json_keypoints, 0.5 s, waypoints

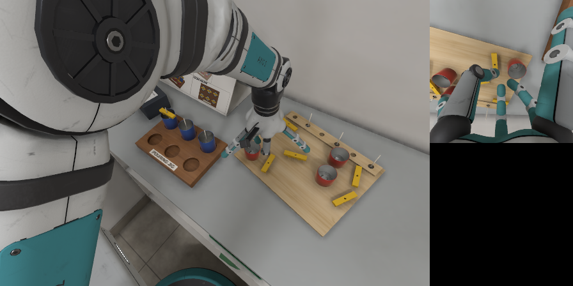R 603 121 122, 0 1 -100, 72 70 1, 23, tips 0 -19 147, 113 -37 129, 11 16 146, -11 15 147, -113 -36 129. Base. Camera 269 -102 672, 36 49 -80, 69 -71 -12
{"arm": {"points": [603.3, 119.6, 242.2, 588.2, 105.7, 122.1, 618.7, 135.4, 122.4], "thumb": [0.0, -19.3, 146.5], "index": [112.7, -36.6, 129.4], "middle": [11.3, 15.7, 146.2], "ring": [-11.4, 15.4, 147.2], "little": [-112.8, -36.3, 128.9]}, "base": [0.0, 0.0, 0.000]}

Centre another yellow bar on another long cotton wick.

{"arm": {"points": [646.7, -65.9, 211.3, 636.5, -85.8, 91.4, 655.9, -47.0, 91.1], "index": [112.6, -36.6, 129.5], "middle": [11.4, 15.8, 146.1], "ring": [-11.6, 15.4, 147.1], "little": [-112.3, -36.5, 129.3]}, "base": [-0.2, 0.0, 0.000]}
